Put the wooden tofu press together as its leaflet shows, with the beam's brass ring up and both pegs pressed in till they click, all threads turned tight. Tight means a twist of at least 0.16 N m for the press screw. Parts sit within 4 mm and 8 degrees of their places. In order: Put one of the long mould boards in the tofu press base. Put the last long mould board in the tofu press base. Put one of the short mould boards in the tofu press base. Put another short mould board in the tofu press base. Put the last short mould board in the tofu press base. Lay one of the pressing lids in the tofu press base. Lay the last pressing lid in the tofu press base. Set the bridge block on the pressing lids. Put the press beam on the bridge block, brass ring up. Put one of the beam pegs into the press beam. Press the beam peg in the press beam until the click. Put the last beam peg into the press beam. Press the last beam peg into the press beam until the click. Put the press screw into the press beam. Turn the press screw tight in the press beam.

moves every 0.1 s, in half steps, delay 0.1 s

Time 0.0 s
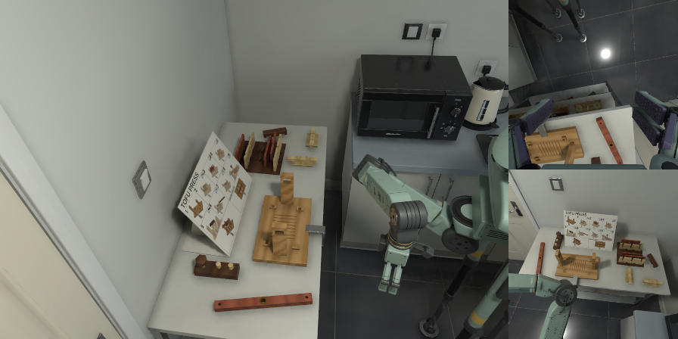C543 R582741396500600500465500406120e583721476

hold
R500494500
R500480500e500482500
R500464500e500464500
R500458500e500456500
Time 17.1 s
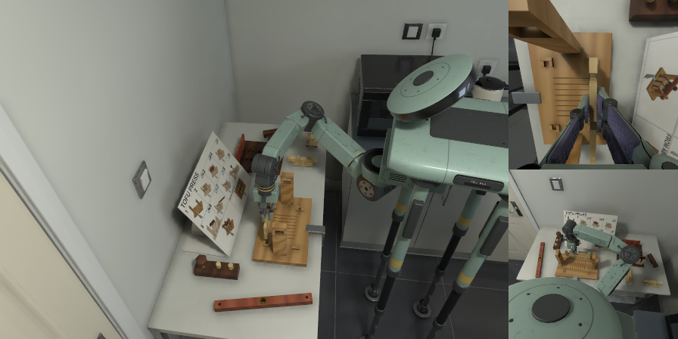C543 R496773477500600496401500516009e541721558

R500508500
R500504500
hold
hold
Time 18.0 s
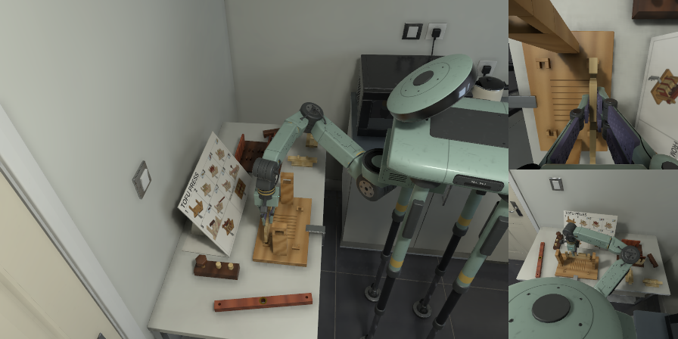C543 R496777477499600496401500516009e540723558

R500508500
R500506500
hold
hold
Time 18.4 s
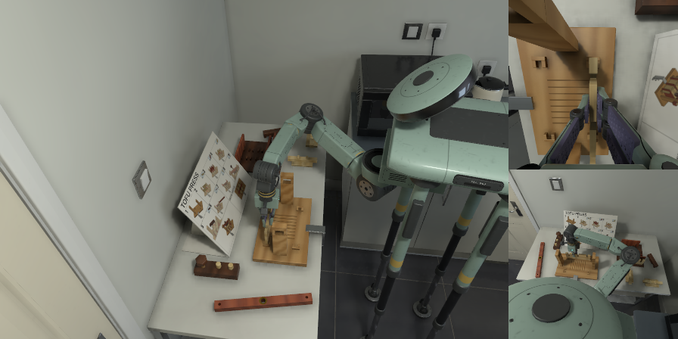C543 R496780477499600496401500516009e540724559

hold
R501502502
R501504504
R499504506
R501504504502500499500
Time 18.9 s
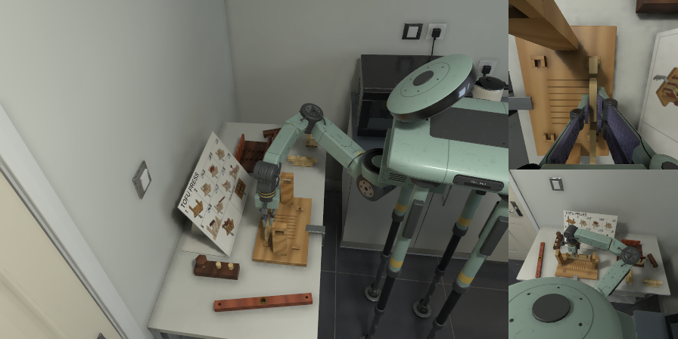C543 R496781478499600496401500516009e541724559

R501506504504500499500
R501508502507500500500
R500512500
R500514500506500498500
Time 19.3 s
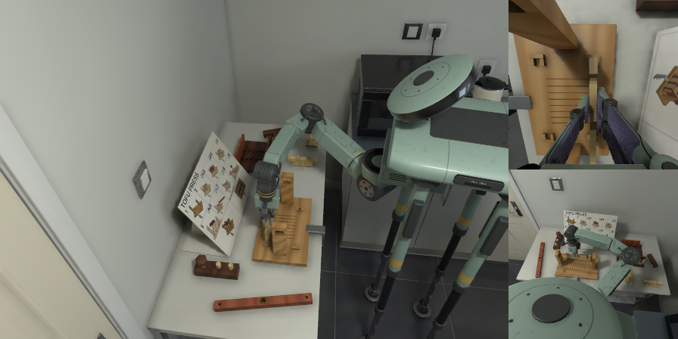C543 R496781478499600496401500516009e541724559

R500514500
hold
hold
R498512501
R497510502502500499500
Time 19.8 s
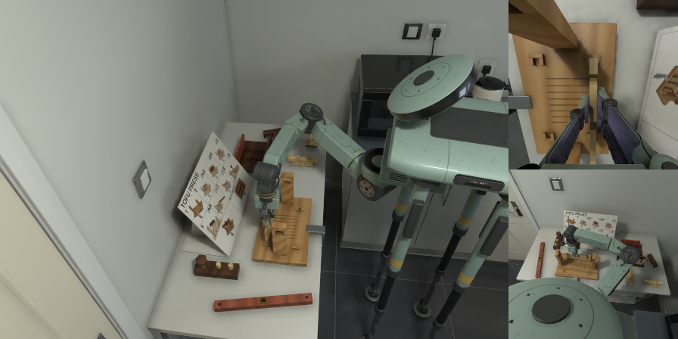C543 R496781478499600498401500516009e540724558

hold
R497508502
hold
hold
hold
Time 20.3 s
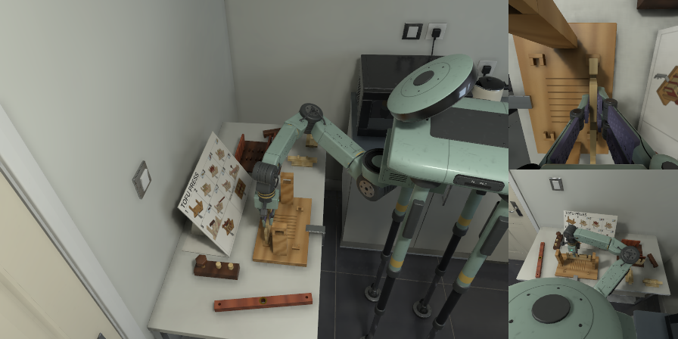C543 R496781478500600498401501516009e540724558

R500510503
R500512500
R502514499503500500500
hold
hold
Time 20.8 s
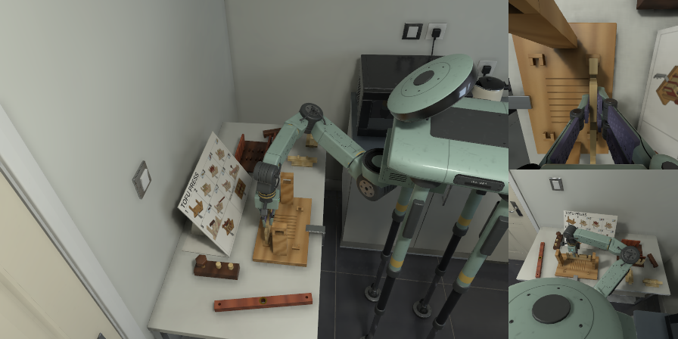C543 R496781478499600498401499516009e540724558

R501512502
R504510502502500499500
R506508501
hold
R506508501
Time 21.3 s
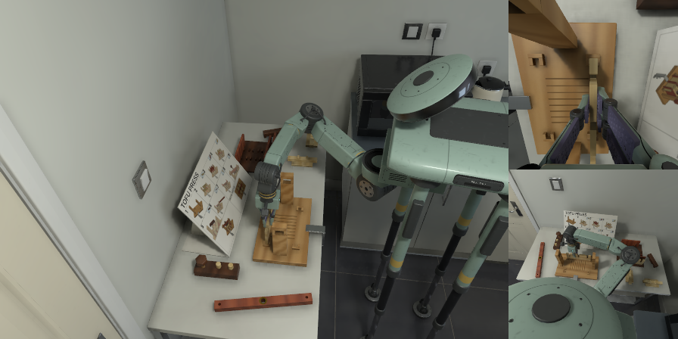C543 R496781478498600498401499516009e540723559

R503506500
R501504502
hold
R497506500
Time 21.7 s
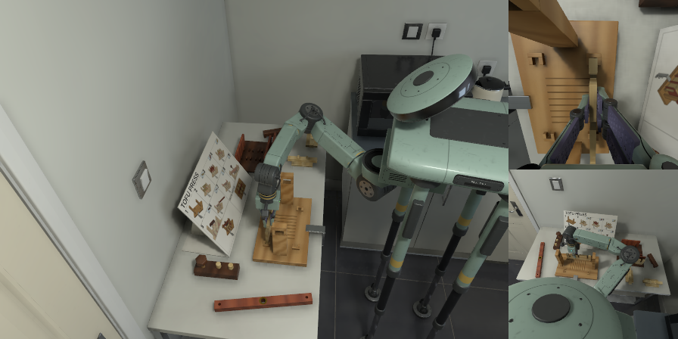C543 R496782478499600499401499516009e540723558

R497508500499500498500
R497508500
hold
hold
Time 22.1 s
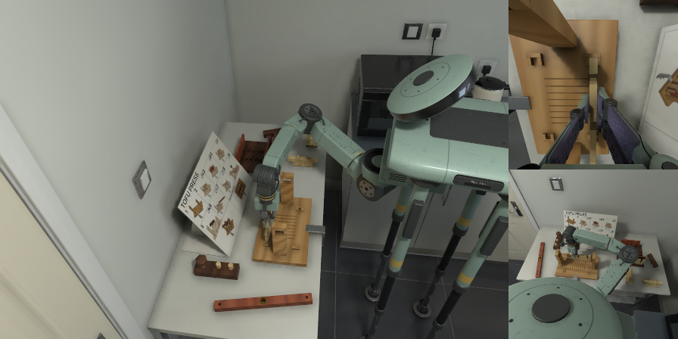C543 R496782478500600500401500516009e539723557

R500504500498500501516
hold
hold
hold
hold
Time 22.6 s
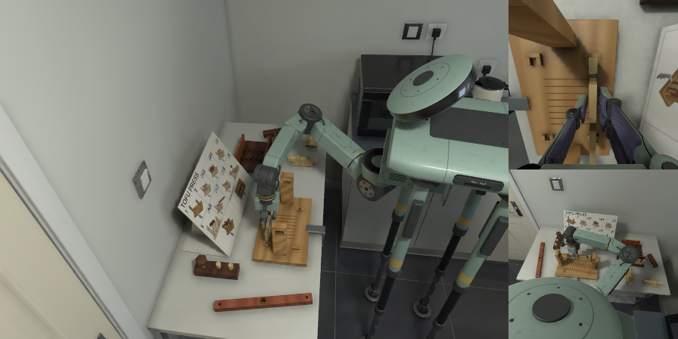C543 R496783478500600500401500517022e539724558

hold
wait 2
R500478500
R500454503500500500505
R499444518
